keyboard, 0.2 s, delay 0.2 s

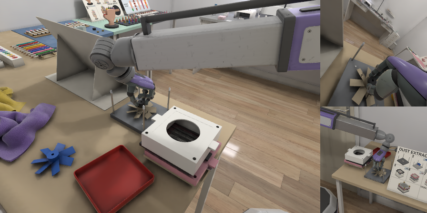R -50 396 577, 0 100 0, 83 0 56, 17, tips 16 31 122, 23 63 123, 6 64 123, -8 31 75, -17 31 66. Base. Camera 1216, 3 58 81, 100 -5 0

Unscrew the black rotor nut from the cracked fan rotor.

> f1 w1 q23 x16 thumb 0 5 -2 index -1 -3 -1 middle 0 -2 -1 ring 0 -1 -3 little 0 0 -1
